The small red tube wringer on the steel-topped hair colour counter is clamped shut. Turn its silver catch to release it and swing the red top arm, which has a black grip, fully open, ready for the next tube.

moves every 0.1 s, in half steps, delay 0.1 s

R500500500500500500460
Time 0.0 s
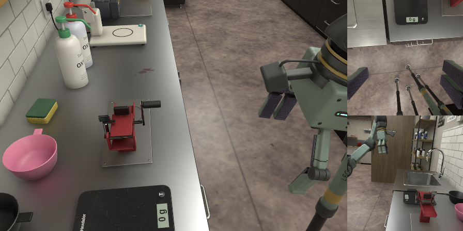C539 R539576324480597512499488599120e595565254

R494500507500500500460
R483502517499500503460
R468504535498498505460
R449506552497498508460e455478532
R436506567497498508460e426490541
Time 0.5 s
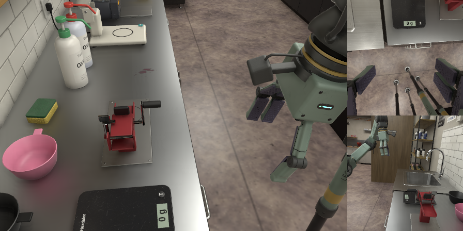C539 R534577329478597511498489599097e592563256

R432508571498498510460e418494547
R431508574496498511460e416502552
R431508574496496511460e408512558
R429510575498496510462e416512561
R429512570499498512500e433504560
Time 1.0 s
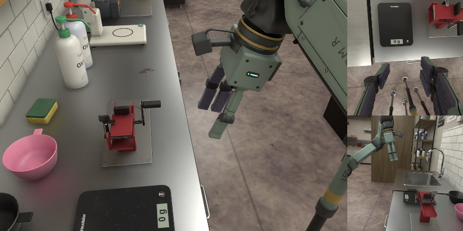C539 R515579348470595507497492600052e570562270

R429512570497498512500e433512564
R429512570497498512500e441510567
R427516571498498510500e450506567
R428516569497498512500e445518572
R427518567497498512500e448522573
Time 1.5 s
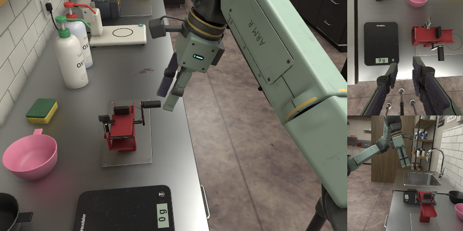C539 R496583368462592503495495600027e553564288

R426522565497496512500
R426526563498496514500e468512568
R426530559496498515500e461532564
R428538549496498515500e464538556
R435544537496496515500
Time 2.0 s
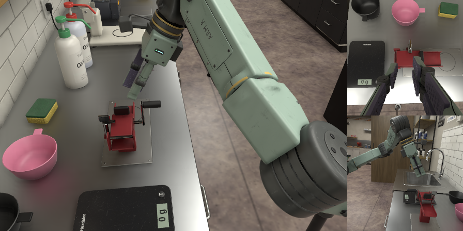C539 R476589385452587498493498600027e542569308

R453538522497496512500
R471528509498498510500
R485516500
R496506500499500503500
hold
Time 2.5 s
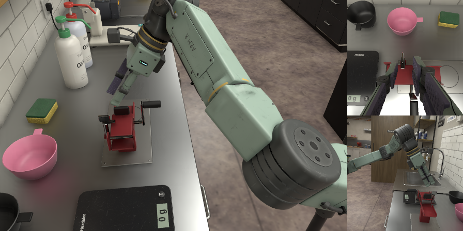C539 R467597389445583495490500600027e538574315

R500500500
hold
hold
R492514497500500500491
R484530494
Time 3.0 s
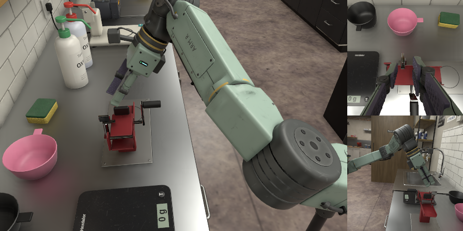C539 R466597389444583494490500600027e538574315

R478542490
R476544491500502500500
R478536495
R481528498
R488520499
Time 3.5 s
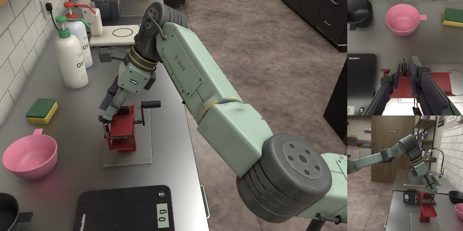C539 R460608387444583495491500600018e536579313

R493512499
R496506500
hold
hold
R500500500500500500490
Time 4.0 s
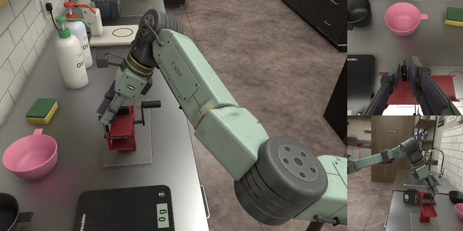C539 R459610387444583495491500600018e535581313

hold
hold
hold
R500500500500502500500
R500500500488518499500
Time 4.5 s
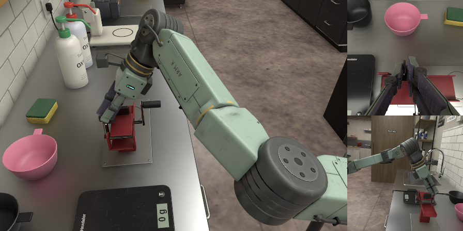C539 R459610387444583495491500600008e535581313

R500500500475538498500
R500500500459562497497
R500500500445580495497
R500500500440586495500
R500500504438590495500e498506501
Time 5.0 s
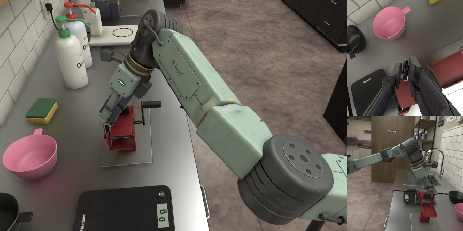C539 R459610386445583495541532585014e536579312

R500500504441590496500e491516504
R503500505441588496500
R503498505451570499500
R504498505462552498500
R504498505479528498497
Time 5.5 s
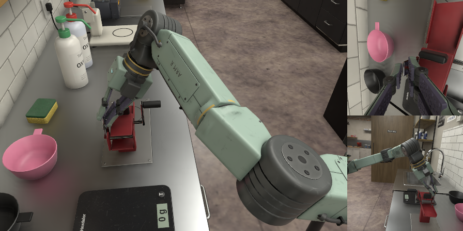C539 R458610386445583495582556514011e536579312

R504500505494510501500
R504500505498504501496
hold
R504500505500502500500
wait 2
R500500500500500500500
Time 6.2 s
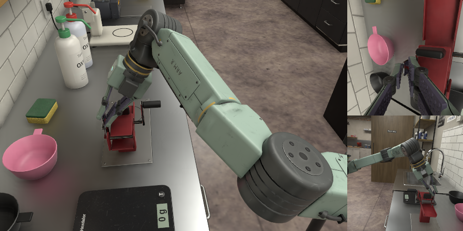C539 R458610386444583494583556505011e536578313

hold
hold
hold
R503500501500502500511
R503498503
R504498505499504503500
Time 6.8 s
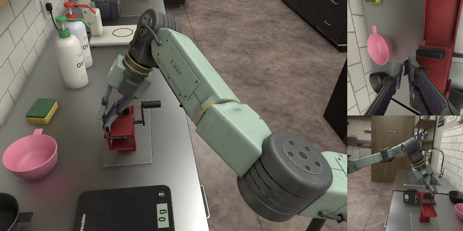C539 R458610386445583494583555505012e536578313

hold
R504494500
R512482501
R521468502503494501500e498502501
R529458502507480506500e498502505
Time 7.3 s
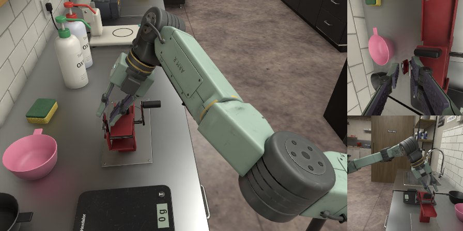C539 R460608387444583495583556504022e537577312

R525462502517462508500e501494511
R514476502537438509500
R504494500553422509500
R500502500559416508500
R500500500560414510500
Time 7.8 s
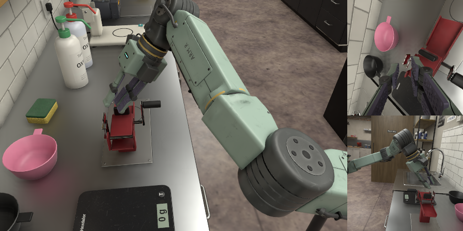C539 R465601387442581491567554552022e536578314

R500500500560416510500
R502502510546426509520
R512502532511448506500
R522504552480470500500
R523508555468478497500
